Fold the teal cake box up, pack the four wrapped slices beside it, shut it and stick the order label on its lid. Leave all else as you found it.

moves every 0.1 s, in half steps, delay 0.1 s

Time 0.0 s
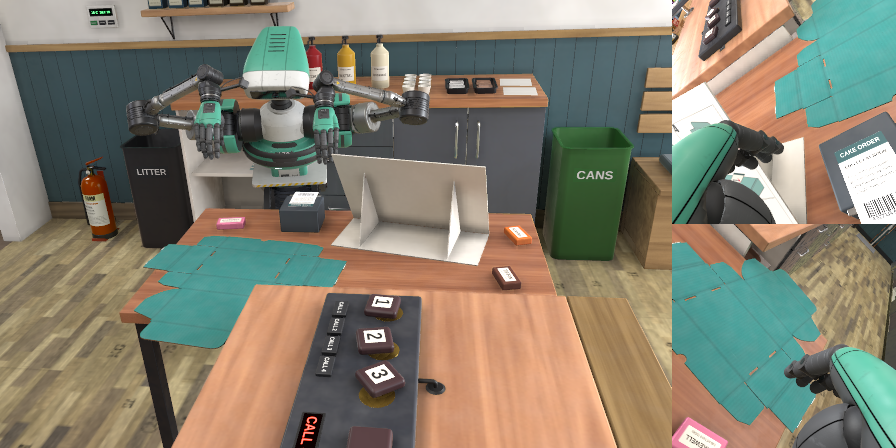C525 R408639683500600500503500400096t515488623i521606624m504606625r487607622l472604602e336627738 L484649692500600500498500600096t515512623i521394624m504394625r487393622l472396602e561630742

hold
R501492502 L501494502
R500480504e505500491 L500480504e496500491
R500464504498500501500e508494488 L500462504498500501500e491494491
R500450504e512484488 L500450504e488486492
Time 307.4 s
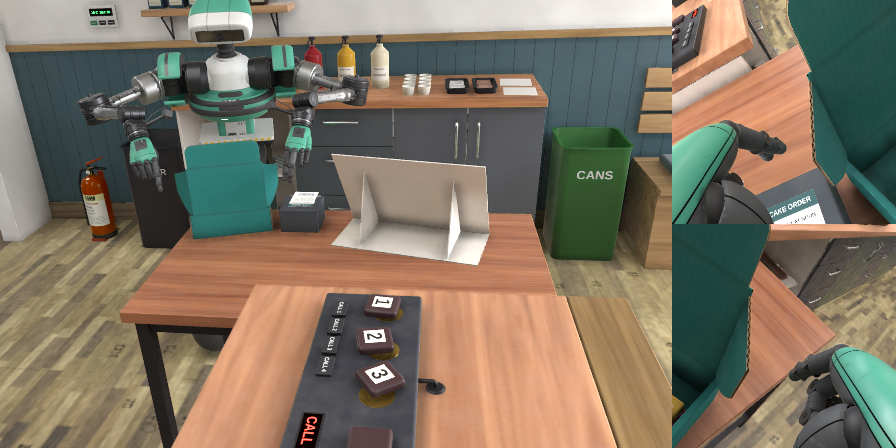C525 R364659671517598502529497404072t515488623i515606624m506543574r490540566l479539560e292622757 L460659683483599499506502600096t515513622i524396625m507393625r490460566l478461559e512622781

L499500503498498501500
hold
hold
hold
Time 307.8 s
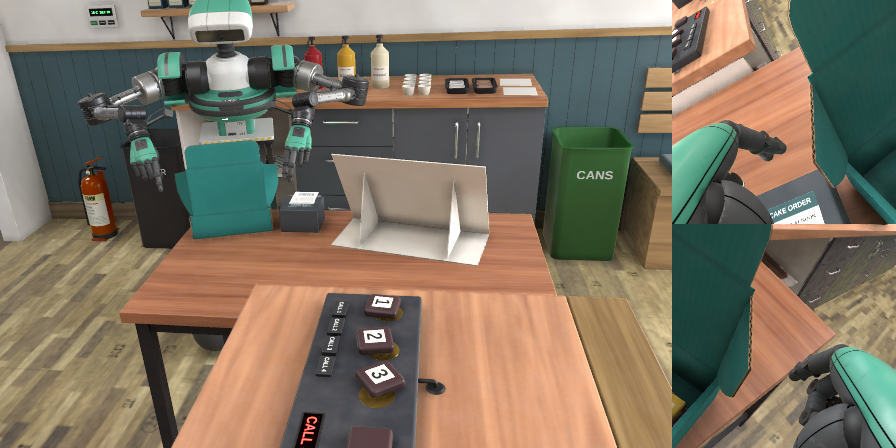C525 R364659671517598502528497404072t515488623i515606624m506543574r490540566l479539560e292622757 L459659683482598498505503600096t515513622i524396625m507393625r490460566l478461559e512622782

R500498500
hold
R500496500
hold
hold
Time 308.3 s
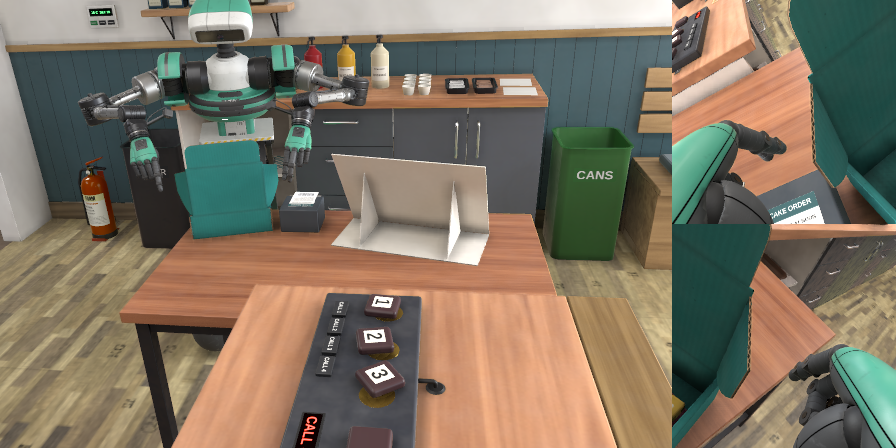C525 R364659671517598501528496404072t515488623i515606624m506543574r490540566l479539560e292622757 L459659683483598498505503600096t515513622i524396625m507393625r490460566l478461559e512622782

hold
Lm500502500
Li497498499m499515500
Lt500499501i494498499m498547485
Li492498499m499556465
Lm501544453
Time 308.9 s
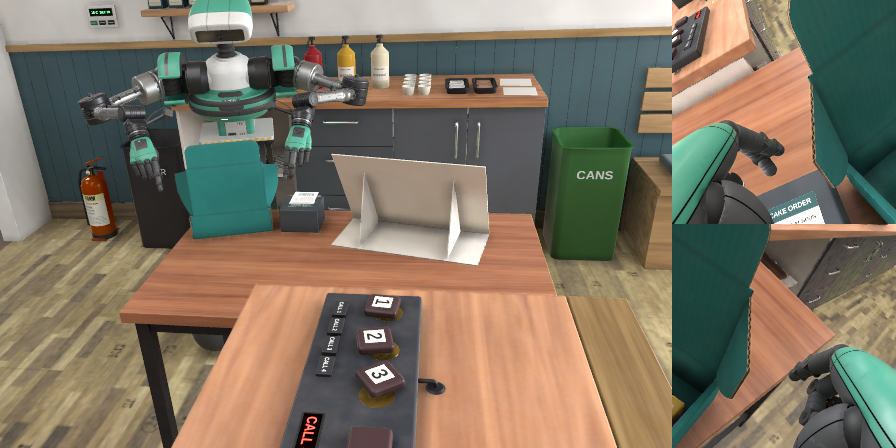C525 R364659671517598501528496404072t515488623i515606624m506543574r490540566l479539560e292622757 L460659683483598498505503600087t515513623i520396625m505425620r490460566l478461559e512622782

Lm502520463
hold
hold
Lm500500498
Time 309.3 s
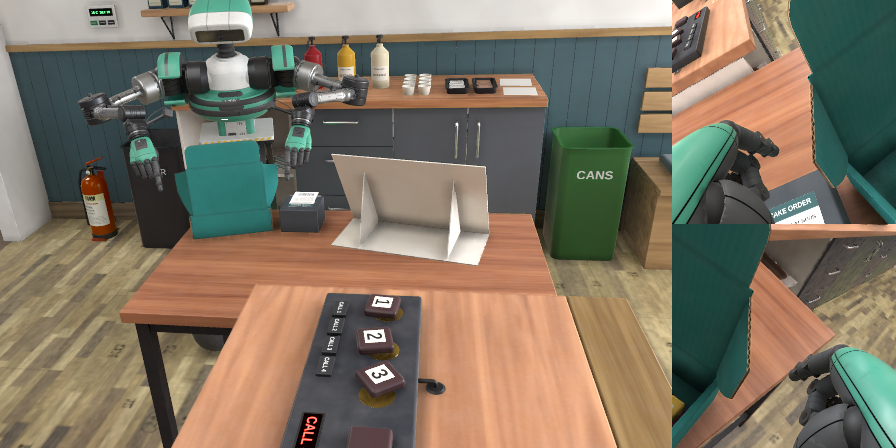C525 R364659671517598501528496404072t515488623i515606624m506543574r490540566l479539560e292622757 L459659683483598498505503600072t515512623i515394624m507457576r490460566l478461559e512622782

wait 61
R500500496t500503501i500498501 L500498496t500497501i500501500
R508496474500504496500t500510502i500488502 L499494474498492505500t500490502i500506502
R520490451498508492500t500515501i500483498 L497490451497484508500t500485501i500511502
R528488432498510490500t500513500 L493490433494476511500t500487500i500515500e469498461
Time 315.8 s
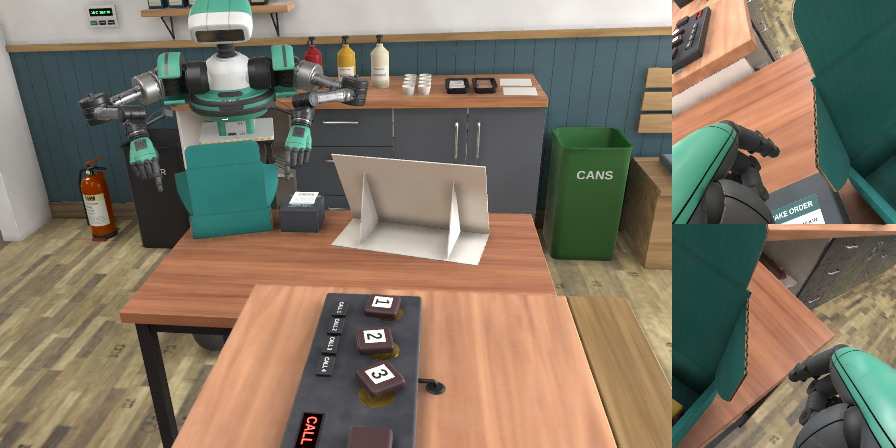C525 R365658669518598501527496404067t515491624i515602625m506543574r490540566l479539560e294623756 L459658681481598497503503600068t515509624i515396624m506456574r490460566l478461559e511623780

R534488425499512487500t500509496i500493496 L486490432493474514500t500491496i500513497
R539490440498514486500i500497496 L475492450491480515500i500507495
R544492467494514483500t500503496i500499500 L463492477489486514500t500497494i500503495
R538494502487506482500t500506502i500493500m500500499r500500499l500500499 L462494509482496513500t500493502i500507501m500500499r500500499
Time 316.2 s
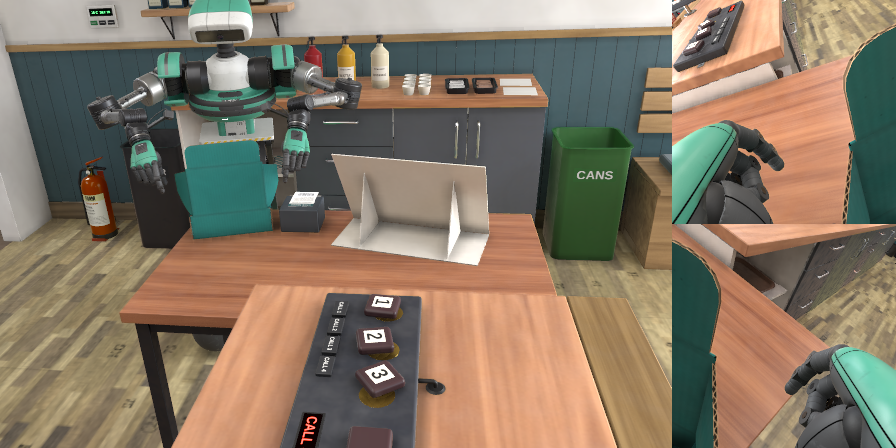C525 R372656655527596499519494402044t515506622i515587621m506543574r490540566l479539560e304623748 L456656667473596490486507599045t515494622i515413623m506456574r490460566l478461559e505623773

R529496529483496482500t500499501i500500499m500500499r499500500l501500500 L466494531475508512500t500501501i500500498m499500500r500499500
R523496540479486483500t500501498i499500500m500500499l501500500 L469496534474518510500t500498498i500501499
R523496540477478484500t499499496i500503499m500500501 L469496528473526508500t500503495i499497497r500500501
R521498532475474485500t500499496i500502499m500500501 L470498520475528507500
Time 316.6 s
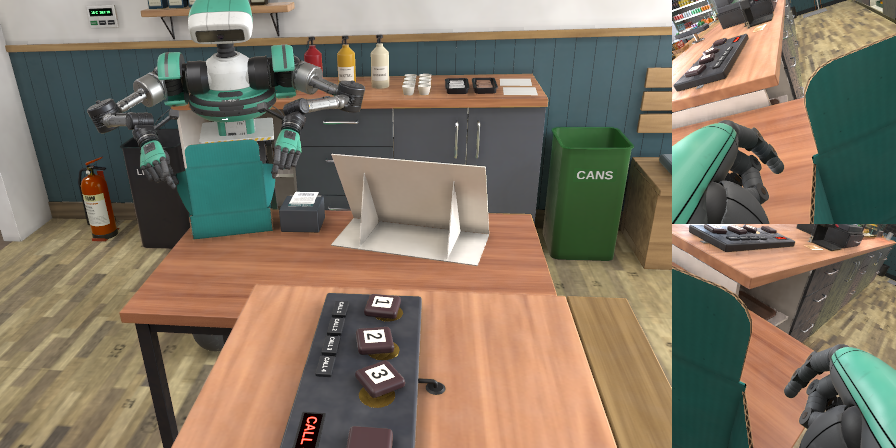C525 R380655658540591489519481404041t515508622i515585620m506544574r490540566l479539560e301627751 L448655671464590476489521597040t515491622i515415620m506456574r490460566l478461559e508627778

R521498528478472486500t499498498r501500500e477508522 L473498517477530506500t499503497m501500500
R522500525482468489500t500498498 L474500516483532506500
R519500522485464491500 L478502514486534504500
R515504519490462493500t502499499 L482504513490536502500t502501500
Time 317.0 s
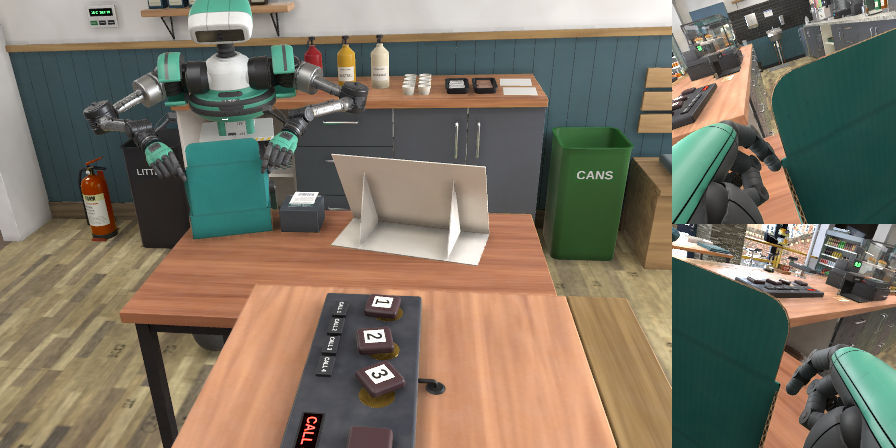C525 R385654664551584485535463414043t513507618i515586619m506543574r490540566l479539560e296630756 L442655674455584471509537592043t512493617i514414619m506456574r490460566l478461559e511629783

R515504517493462494500 L482506513493538503500t503501500
R515506517493462494500 L482506513493538503500t504501501i501500500
R515504519493460494500t502500501 L483506515493538503500
R514504522494460496500t502500501 L479504516495538503500t503500501
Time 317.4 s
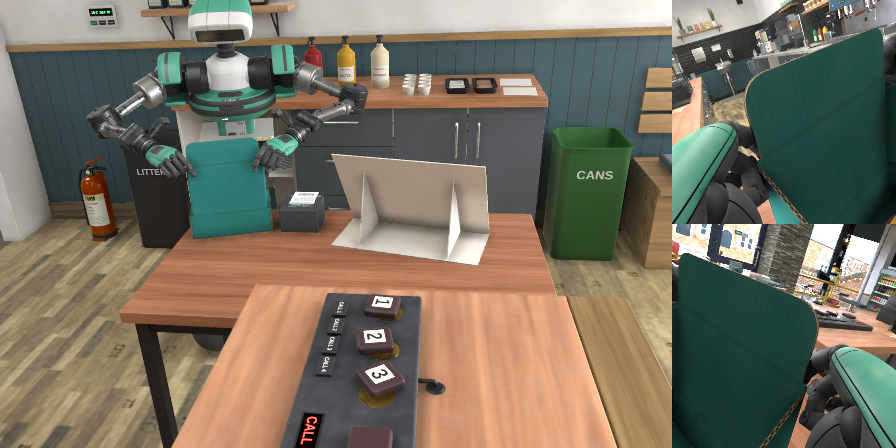C525 R388655668558582495555456429043t514507617i515587619m506543575r491540566l479539560e298634755 L438655677446581478532543584044t514494617i515414619m507456574r490460566l478461559e510631782

R520506524494460496500t502501501 L473506519494540501500t502499501
R521510526492460497500 L472512521492540502500
R516516526492460497500 L478518523492538502500t501498500m499499503
R512528530492468497500t500502500m500501503 L481530526492530502500t500497500e483520492
